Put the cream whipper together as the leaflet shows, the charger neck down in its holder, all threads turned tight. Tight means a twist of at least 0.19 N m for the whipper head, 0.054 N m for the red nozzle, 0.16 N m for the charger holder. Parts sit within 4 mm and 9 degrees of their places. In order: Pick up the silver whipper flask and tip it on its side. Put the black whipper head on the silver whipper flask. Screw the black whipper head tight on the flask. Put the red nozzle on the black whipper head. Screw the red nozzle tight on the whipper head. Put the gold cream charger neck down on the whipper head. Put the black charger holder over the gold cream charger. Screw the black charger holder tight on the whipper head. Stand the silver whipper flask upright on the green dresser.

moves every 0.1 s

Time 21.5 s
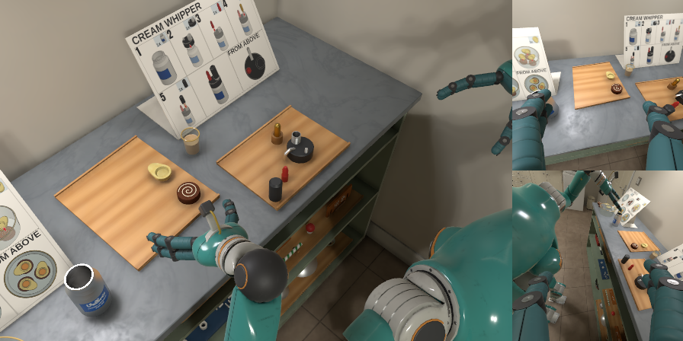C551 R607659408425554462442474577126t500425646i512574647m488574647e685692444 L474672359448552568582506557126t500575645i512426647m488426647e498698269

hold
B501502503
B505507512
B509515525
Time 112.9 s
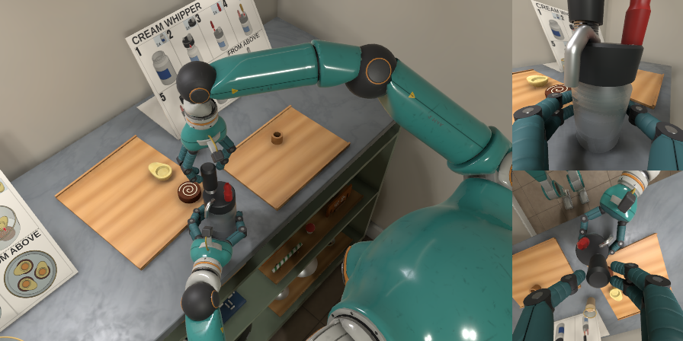C551 R478686401500600500411500454035t500474646i512526647m488525647e552628408 L480724396510520598600500490065t500544645i512462646m488462646e494744275

R499500500500477500500m500501500
R499500500500462500500t500499500
R500500501500451499500
R500500501500446499500
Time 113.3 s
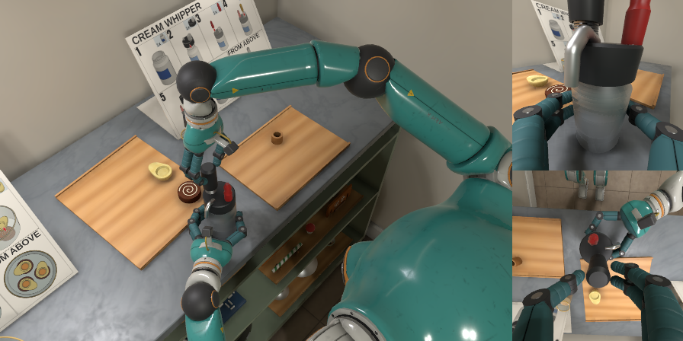C551 R478686401500600500446500416037t500473646i512527647m488526647e552630410 L480724396510520598600500490065t500544645i512462646m488462646e494744275

R499500500500444500500
R499501500501444500500
R500501500501444500500
R500501500500445499500
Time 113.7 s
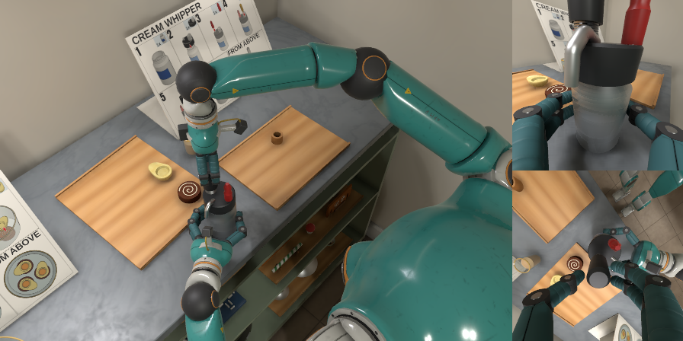C551 R478686401500600500527500404037t500473646i512527647m488526647e551633412 L480724396510520598600500490065t500544645i512462646m488462646e494744275

R499500500500444499500
R499500499501443500500e498503501
R499500499501444500500
R500500500500444500500
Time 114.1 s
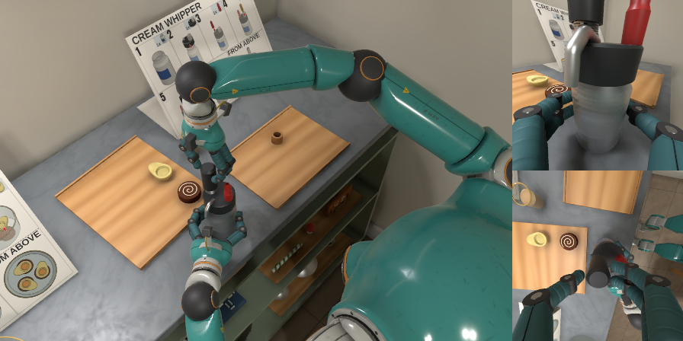C551 R478685401500600501590500456037t500473646i512527647m488526647e551635413 L480724396510520598600500490065t500544645i512462646m488462646e494744275

R500501500500444500500
R500500500500444500500
R500500499501444500500
R500501499501444499500
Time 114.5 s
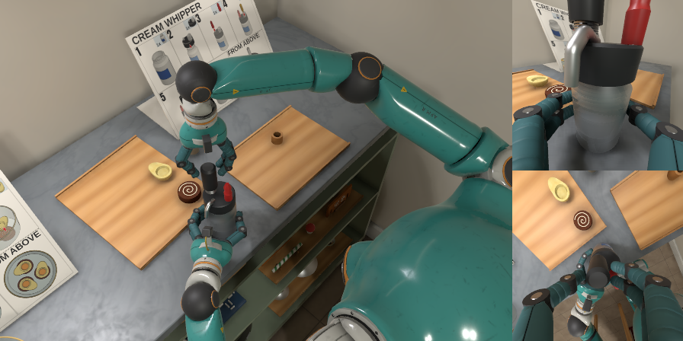C551 R478686401500600500596500527037t500473646i512527647m488526647e550638415 L480724396510520598600500490065t500544645i512462646m488462646e494744275

R500500500500444499500
R500500500500445500500
R500500500500445500500
R500500500500444500500
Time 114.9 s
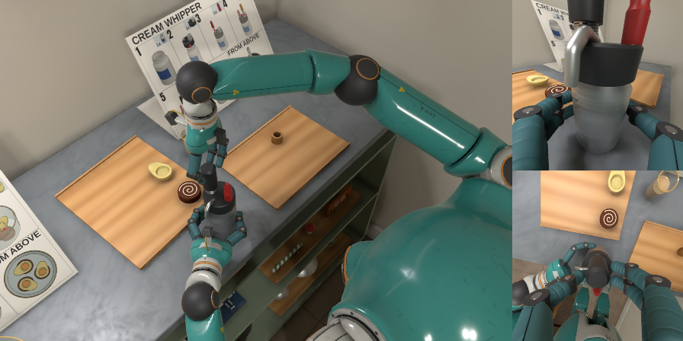C551 R478686401500600500535500594037t500473646i512527647m488526647e550640416 L480724396510520598600500490065t500544645i512462646m488462646e494744275

R500500500500443500500
R501500500501443500500
R501501500501444500500
R500500500500444500500e500501501
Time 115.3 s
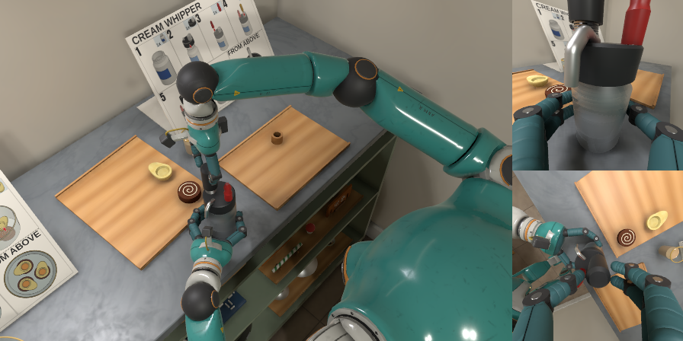C551 R478686401500600500453500588037t500473646i512527647m488526647e549642417 L480724396510520598600500490065t500544645i512462646m488462646e494744275

R500500501500445499500
R500500500501453500500
R500501500500463500500t500503500i500497500m500497500
R500500500500478500500t500506500i500489500m500490500
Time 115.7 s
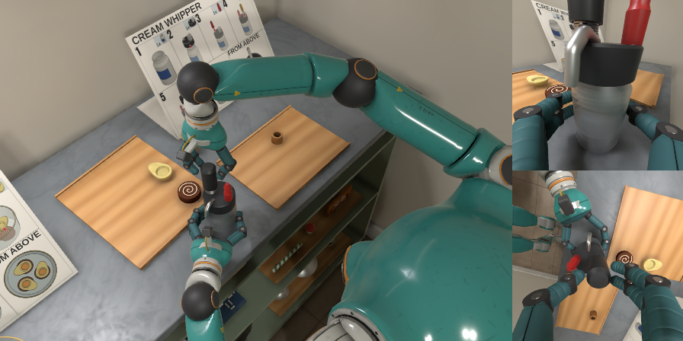C551 R478686401500600500409500542037t500473646i512527647m488526647e549643417 L480724396510520598600500490065t500544645i512462646m488462646e494744275

Rm500490500
R499500500t500506500i500494500m500495500
Rt500503499i500498499m500499499
Rt500507497i500495498m500496498
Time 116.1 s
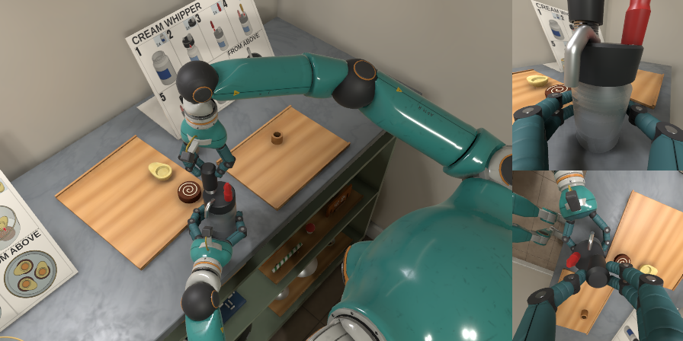C551 R478686401500600500405500530026t500477646i512520648m488520647e549643417 L480724396510520598600500490065t500544645i512462646m488462646e494744274

Rt500511496i500492497m500493497
R500500500500501500500t500512496i500491497m500491497
R500500500500511500500i500491497
R500500500500524500500
R500500500500540500500
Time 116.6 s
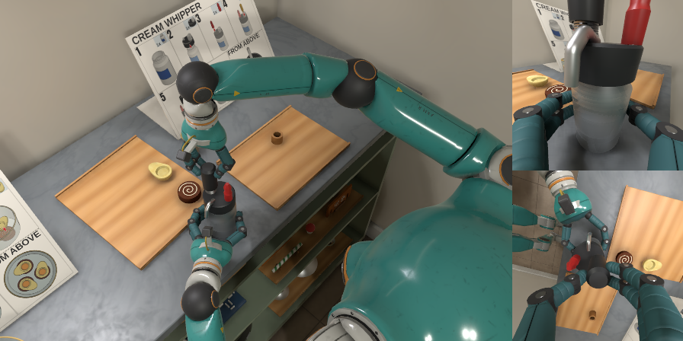C551 R478686401500600500409500541024t500479645i512520647m488519646e549642417 L480724396510520598600500490065t500544645i512462646m488462646e494744274

R500500500500552500500
R499500500499557500500
R499500500499558500500
R499500500500559500500
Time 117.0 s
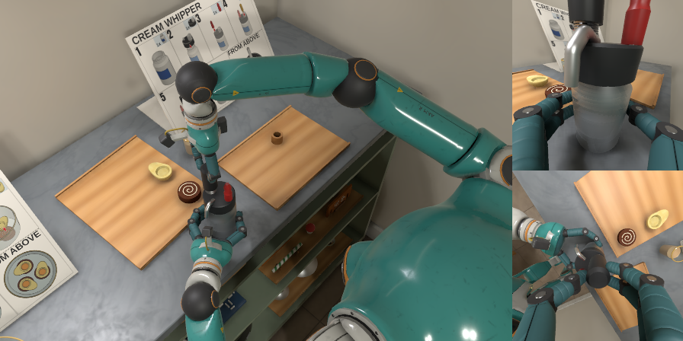C551 R478686401500600500473500596024t500478645i512519647m488519646e549641416 L480724396510520598600500490065t500544645i512462646m488462646e494744275

R499500500500559500500
R500500500500560501500e502492499
R500499501500560501500
R499499501500559500500
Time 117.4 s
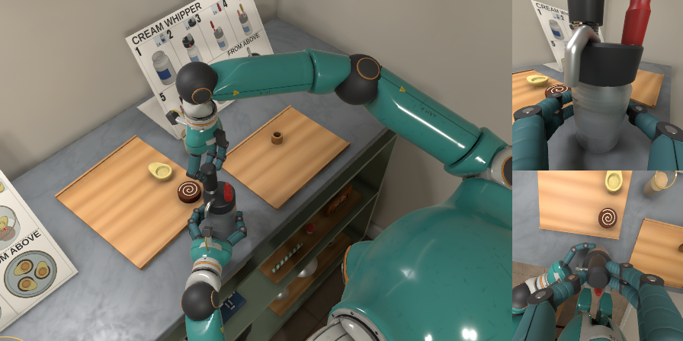C551 R478686401500600500548500588024t500478645i512519647m488519646e550639415 L480724396510520598600500490065t500544645i512462646m488462646e494744274

R499500501499559500500
R500500501500559501500
R500499501500559501500
R500499501499559500500
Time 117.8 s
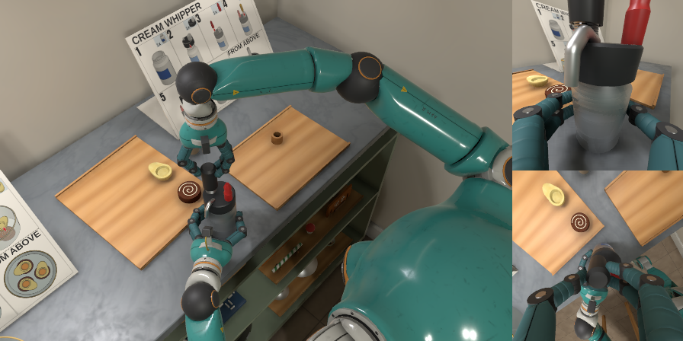C551 R478686401500600500600500507024t500478646i512519647m488519646e550637414 L480724396510520598600500490065t500544645i512462646m488462646e494744275

R500500501499559500500e501492496
R500500501500559500500
R500499500500559500500
R500500500500559500500
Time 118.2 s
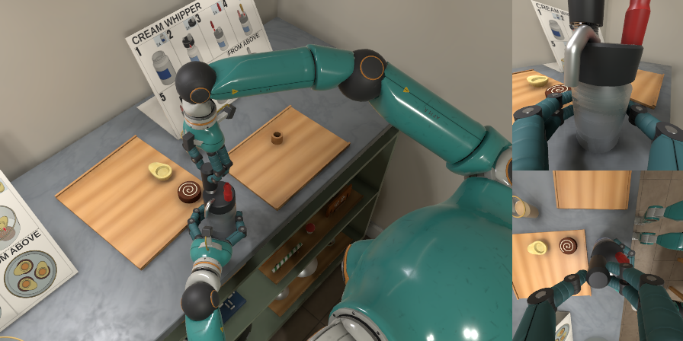C551 R478686401500600500569500427024t500478646i512519647m488519646e551634413 L480724396510519598600500490065t500544645i512462646m488462646e494743274

R501499501500559501500
R501499501500560501500
R501499500499559500500
R500499500499550500500
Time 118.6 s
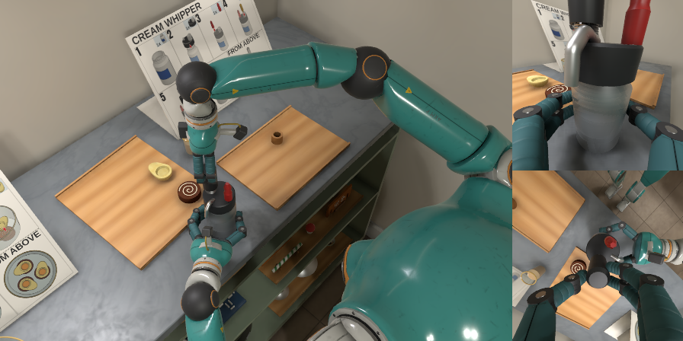C551 R478686401500600500498500400024t500478646i512519647m488519646e551632411 L480724396510520598600500490065t500544645i512462646m488462646e494743274

R500499501500538500500t500510497i500492498m500493498
R500499500500523500500t500504499i500497499m500497499
Rt500499500i500501500m500501500
R500499500500502500500t500498500i500502500m500502500
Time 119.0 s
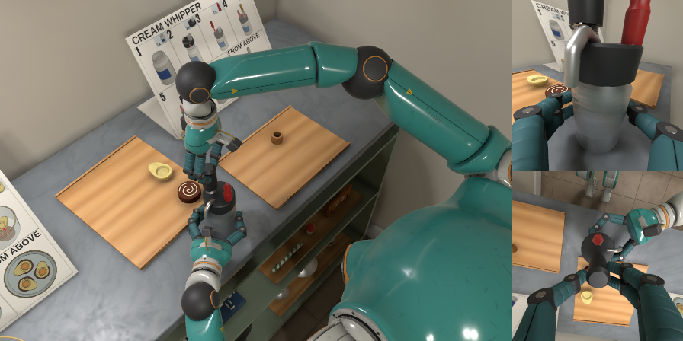C551 R478686401500600500452500412025t500478646i512520647m488520647e552631410 L480724396510520598600500490065t500544645i512462646m488462646e494743274

Rt500497500i500503500m500503500
Rt500496500i500504500m500504500
Ri500505500m500504500
hold
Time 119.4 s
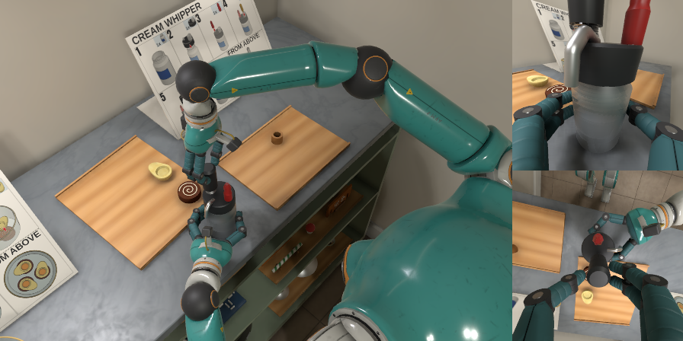C551 R478686401500600500451500413033t500474646i512524647m488524647e552631410 L480724396510520598600500490065t500544645i512462646m488462646e494743274

Rm500502500
R500501500500494500500
R500501500500481500500
R500500500500466500500
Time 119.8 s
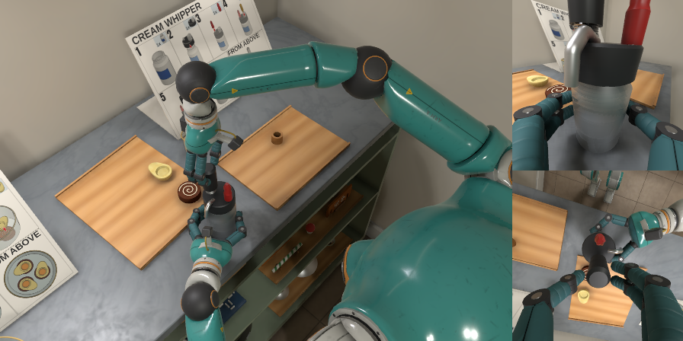C551 R478686401500600500463500407037t500473646i512527647m488526647e551631411 L480724396510520598600500490065t500544645i512462646m488462646e494743274

R500500500501452500500
R500500500501444500500
R499500500500441500500e499504502
R499500500500441499500
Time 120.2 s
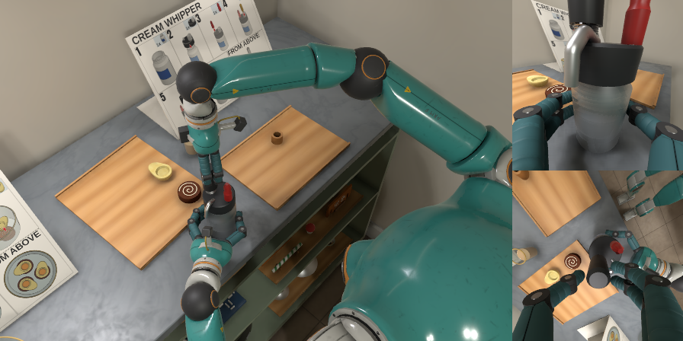C551 R478686401500600500529500404037t500473646i512527647m488526647e551633412 L480724396510520598600500490065t500544645i512462646m488462646e494743274

R499500499501440500500
R500499500501441500500
R500500500500440500500
R500501499500440499500
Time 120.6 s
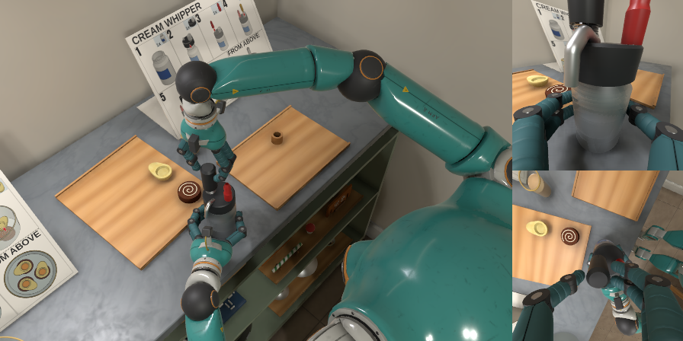C551 R477686401500600500596500473037t500473646i512527647m488526647e551636414 L480724396510520598600500490065t500544645i512462646m488462646e494744274

R500500499501440499500
R500500499501440500500
R500500500500441500500
R500500500500441500500
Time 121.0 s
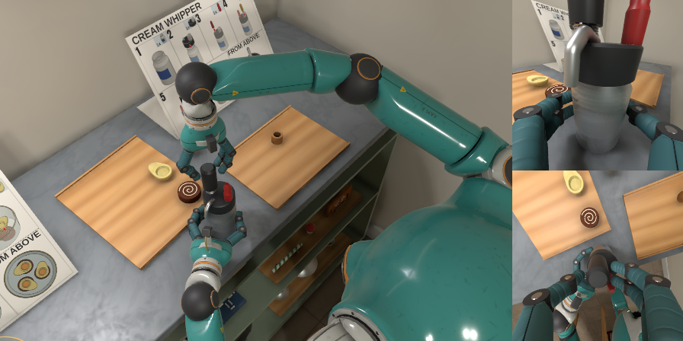C551 R478686401500600500581500558037t500473646i512527647m488526647e550638415 L480724396510520598600500490065t500544645i512462646m488462646e494744274

R500500500500441500500
R500500500500440500500
R501500500501440500500
R501501500501440500500
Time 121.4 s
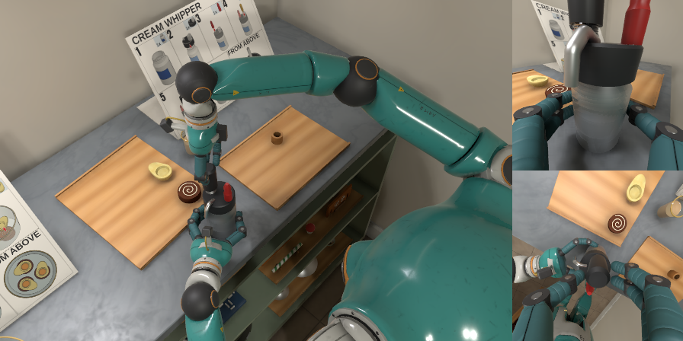C551 R478686401500600500505500600037t500473646i512527647m488526647e549641416 L480724396510520598600500490065t500544645i512462646m488462646e494744274

R500500500500441499500
R500500500500440499500
R500500500501441500500
R500500500501446500500
